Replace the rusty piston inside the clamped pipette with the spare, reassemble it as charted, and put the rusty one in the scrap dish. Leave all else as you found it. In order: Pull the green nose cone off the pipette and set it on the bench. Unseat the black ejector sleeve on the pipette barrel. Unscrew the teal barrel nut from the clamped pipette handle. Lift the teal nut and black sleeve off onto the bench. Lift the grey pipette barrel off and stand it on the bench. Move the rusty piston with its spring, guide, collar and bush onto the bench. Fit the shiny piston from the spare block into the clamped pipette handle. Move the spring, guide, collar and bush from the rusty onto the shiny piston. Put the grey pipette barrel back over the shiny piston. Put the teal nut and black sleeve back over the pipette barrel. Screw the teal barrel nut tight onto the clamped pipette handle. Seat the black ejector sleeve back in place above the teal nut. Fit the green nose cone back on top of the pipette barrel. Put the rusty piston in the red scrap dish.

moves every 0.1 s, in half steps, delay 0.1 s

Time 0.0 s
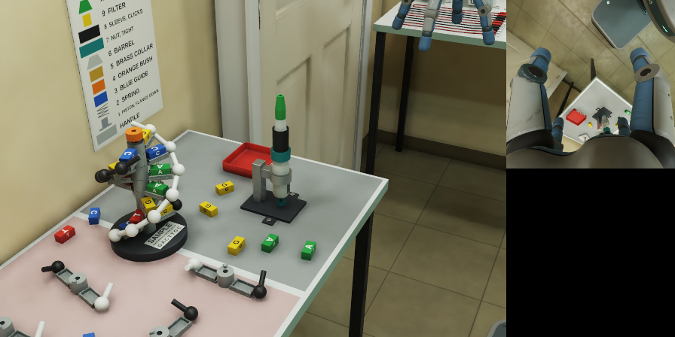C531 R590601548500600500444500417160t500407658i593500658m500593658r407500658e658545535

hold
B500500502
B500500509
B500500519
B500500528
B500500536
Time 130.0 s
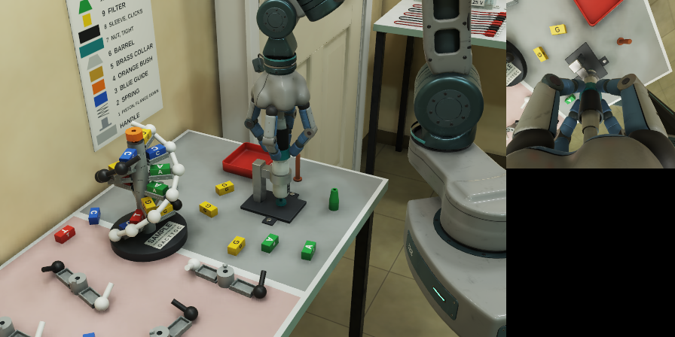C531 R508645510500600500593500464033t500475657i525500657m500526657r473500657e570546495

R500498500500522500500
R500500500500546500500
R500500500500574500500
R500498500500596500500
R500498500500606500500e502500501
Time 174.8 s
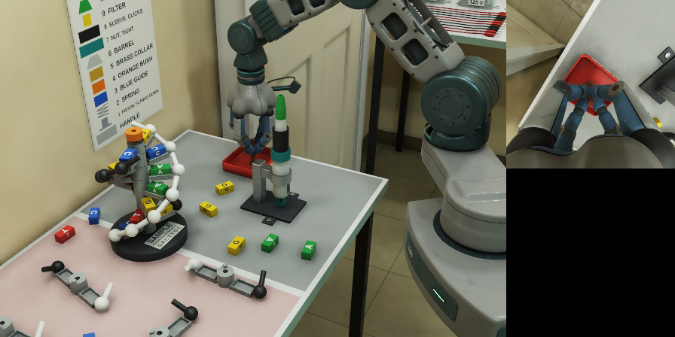C531 R494668555500600500441500419006t500488657i512500658m500513658r486500657e546567520

Rt500483499i518500499m500517499r483500499
Rt500475500i526500500m500525500r475500500
Rr480500501
Rm500512500
hold
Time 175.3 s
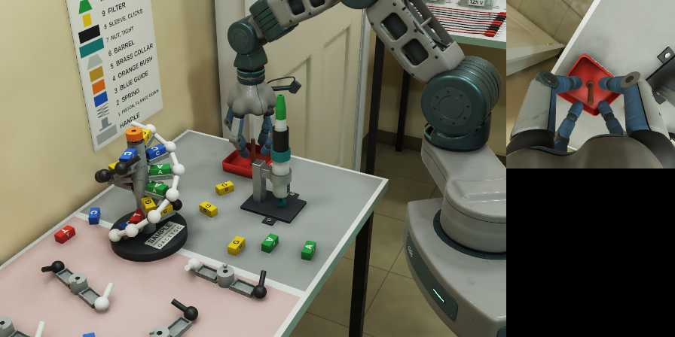C531 R494668555500600500441500419052t500464657i535500657m500535658r464500657e546567520

hold
hold
R500496500
R500482500
R500464500
R501450498
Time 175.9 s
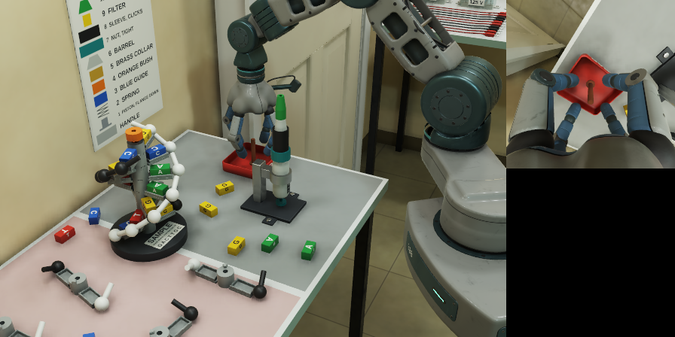C531 R494667555500600500441500420060t500460657i540500657m500539657r461500657e546566520

R500442500
R499432502
R499422502
R498420503
R498428506
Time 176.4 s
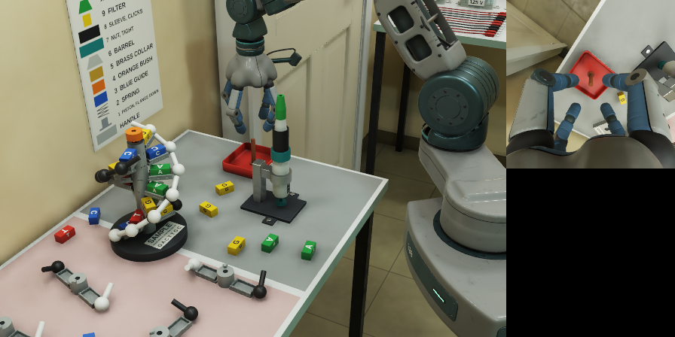C531 R494650555500600500441500420060t500460657i540500657m500539657r461500657e550561517

R498450511e506500502
R497470512
R497488508
hold
hold
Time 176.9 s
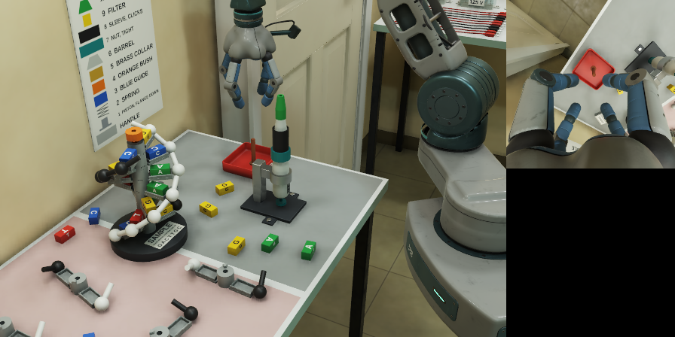C531 R493638557500600500441500420060t500460657i540500657m500539657r461500657e551560517

hold
hold
hold
hold
hold
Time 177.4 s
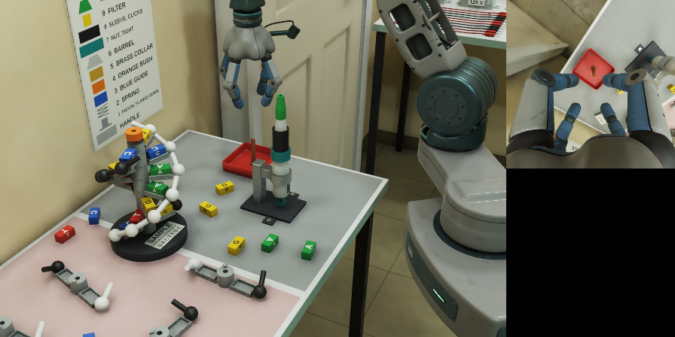C531 R493638557500600500441500419060t500460657i540500657m500539657r461500657e551560517

hold
hold
hold
hold
hold
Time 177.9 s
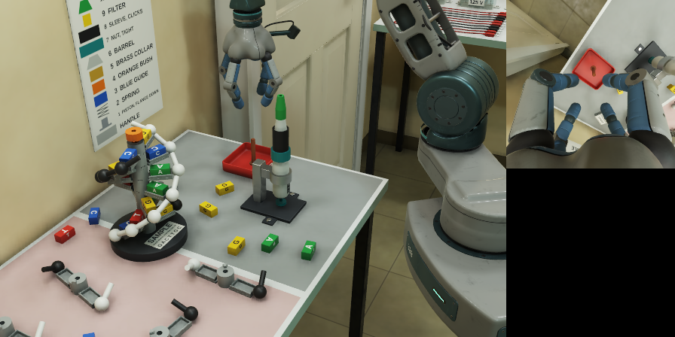C531 R493638557500600500441500419060t500460657i540500657m500539657r461500657e551560517

done
